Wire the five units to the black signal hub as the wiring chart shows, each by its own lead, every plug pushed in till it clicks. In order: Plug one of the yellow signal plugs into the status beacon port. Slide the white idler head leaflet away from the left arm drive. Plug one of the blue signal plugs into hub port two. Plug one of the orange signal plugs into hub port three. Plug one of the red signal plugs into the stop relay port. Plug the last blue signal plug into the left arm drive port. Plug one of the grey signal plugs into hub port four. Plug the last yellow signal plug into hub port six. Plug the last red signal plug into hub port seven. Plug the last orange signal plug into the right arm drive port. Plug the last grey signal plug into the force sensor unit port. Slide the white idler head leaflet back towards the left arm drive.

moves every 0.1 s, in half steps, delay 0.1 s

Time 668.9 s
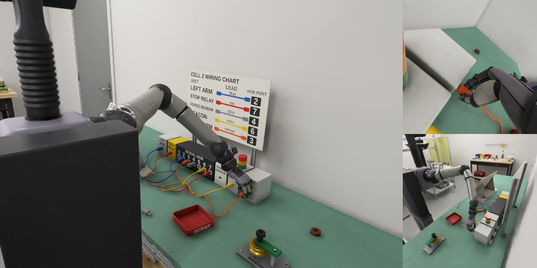C519 R549638473518597516569499427012t512525605i517549606m503550605r489546602e466548478

hold
Rt502518494i500488496
R498498502t503520493i500487495
R501498506498502500500t503521493
R502498510i499486495m501494498r501497499
R504498511t503524491i498485494m501493497
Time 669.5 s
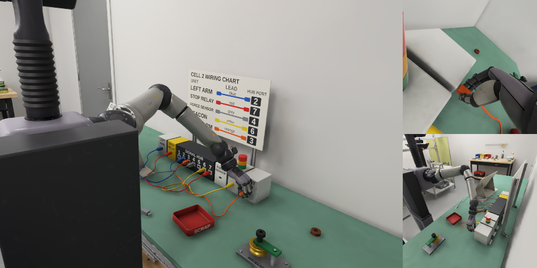C519 R549637473518597515568499427012t512526605i518549606m503550605r489546602e466549479

R507500513t503527489i498483493
R507500513t504528488i499482492m500492496
R507498513m500492497r500497499
R509498515
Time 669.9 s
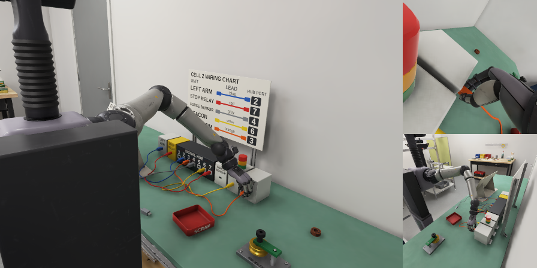C519 R549637474518597514568498426011t511526605i520549606m503550605r490546602e466549479

R510500519i495483493
R510500521
R510500522
R512500520
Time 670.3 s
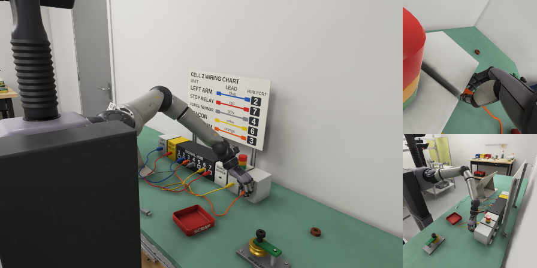C519 R550637475518597514567498426011t509527604i519550606m502551606r489547603e467550478

R512502518
R512500518
R514500522
R517500523
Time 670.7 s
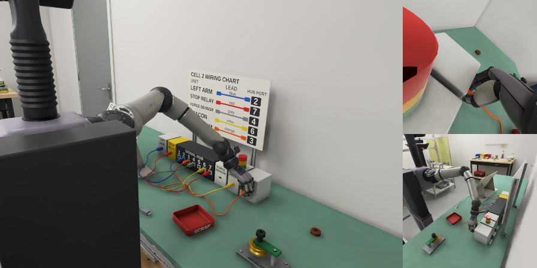C519 R551637475517598513567498426011t509527604i519550606m502551606r488547603e468551478

R519500525t507528489i497481492m501491496r502495498
R503504504500500500500
hold
hold
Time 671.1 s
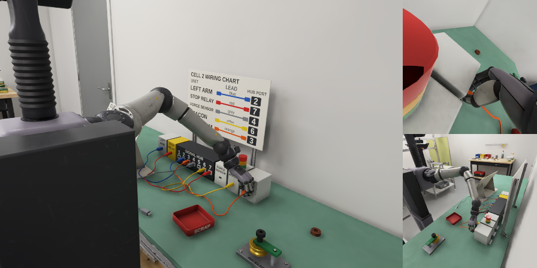C519 R551637475517598513566498425011t509526605i520549606m502550606r489547603e468551478

hold
hold
hold
R501502504
R496500501
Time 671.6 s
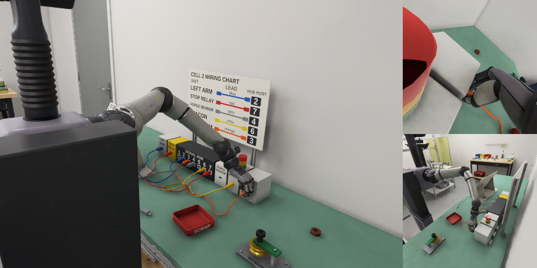C519 R551637475517598513566498425011t509525605i521549606m503550605r489546603e468551478

R494500499
R491500496
hold
hold
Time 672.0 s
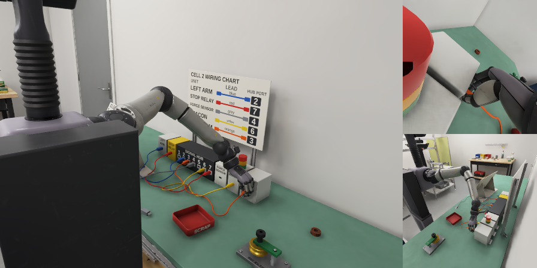C519 R550637475517598513567498426011t511526605i521549606m503550605r490546603e466550479

R493498497t503529488r500497499
hold
hold
R498498498500500500500
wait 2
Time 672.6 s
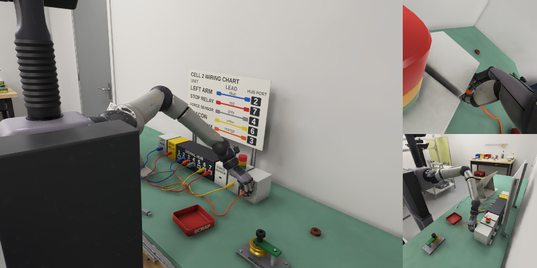C519 R550637475517598514567498426011t511526605i521549606m503550605r489546603e466550479

hold
R498498498
hold
hold
Rt502529488r501496498
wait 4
Rt501523491i496485494m501494497r500498499
Rt500509497i498494498m500498499r500499500
Rt500499500i500501500m500501500r500501500
R498498498t500498500i501502500m500502500r500502500
Rt500497500i501503500m500503500r500503500
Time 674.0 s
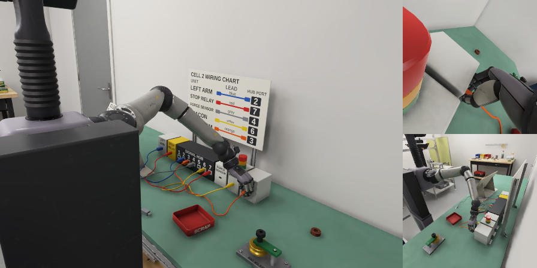C519 R550637475517598513567498426013t510524605i521550606m503551606r490547603e466550479

Rt500497500i501504500m500504500r500504500
Rt501495500i499508499m500506500r500508499
Rt502498500i498505499m500504500r500508500
Rt502500499i497503499r500506500
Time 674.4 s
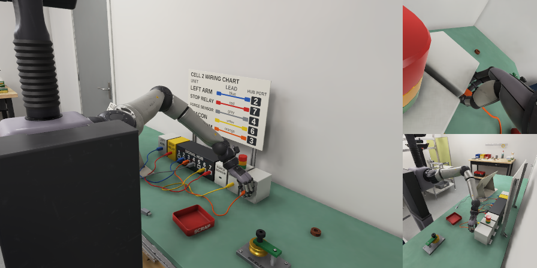C519 R550637475517598513567498426024t511520605i521556606m503556606r490553602e466550479

Ri497500500
Rt501501500
hold
hold
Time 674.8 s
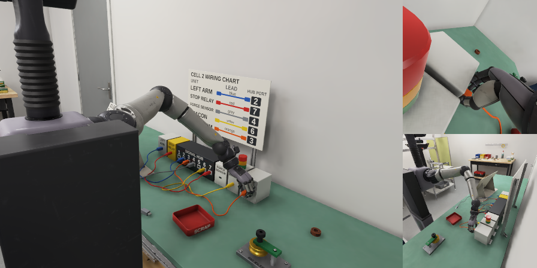C519 R550637475517598513567498426024t512521605i518557606m503558606r490557602e466550479

Rt500501500
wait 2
R495490497t500499500i500501500m500501500r500502500
R491478496
R491460496
R491442496t500499500
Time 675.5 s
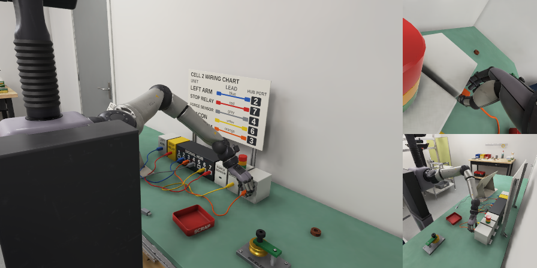C519 R550634474517598513567498426025t512521605i518558606m503558606r490559602e465547479

R489426494502504498500
R482416491503508495500
R473406487507516493500
R464398484512524490500
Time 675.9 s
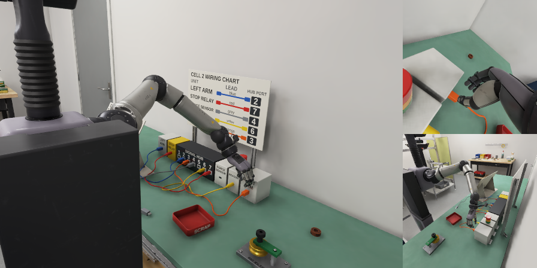C519 R548623473519597514565498424026t512520605i518558606m503558606r490559602e461540478

R456394482516530487500
R449392479518532486500
R441398481519532490500
R434404484521534494500
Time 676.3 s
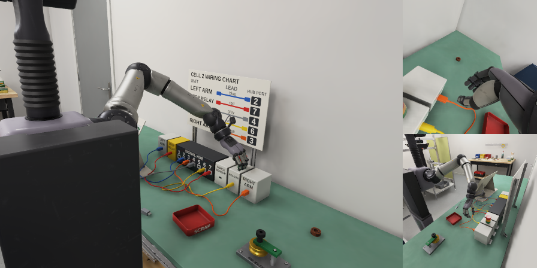C519 R539602470531593520548503412026t512520605i518558606m503558606r490559602e445528475

R421416490521534502500
R409428495520536508500e426458463
R398436501517536515500
R392442502518536519500
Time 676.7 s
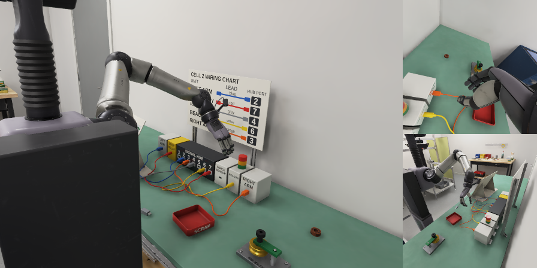C519 R524588469533591525528516405026t512520605i518558606m503559606r490559602e431521469

R389444503516536521500
R389444503517536523500
R389446503517536523500
R391448502515538524500
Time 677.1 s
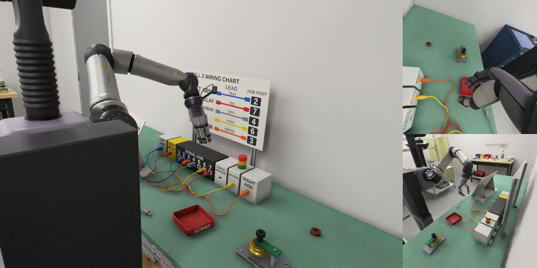C519 R505578470527592528504528404026t512520605i518558606m503559606r490559602e419516460

R394460502512538522500
R400478498508536521500
R411514492500536520500
R422548488494536520500
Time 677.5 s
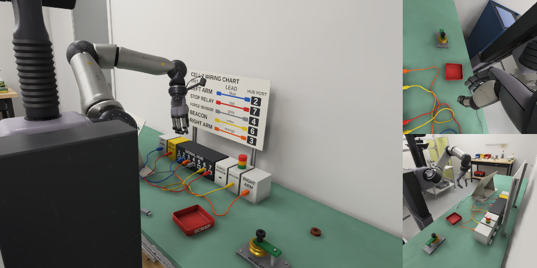C519 R487574470522593529479533408026t512520605i518558606m503559606r490559602e411516454

R434578484487536517500
R439596479485536515500
R443606476482536512500
R443608476482536512500
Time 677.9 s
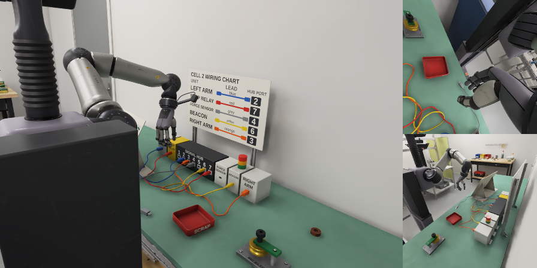C519 R475590467518597516456522413026t512520605i518558606m503559606r490559602e408522458

R443608476481536510500
R443608476481536510500
R445608476481536508500
R445606476481536506500
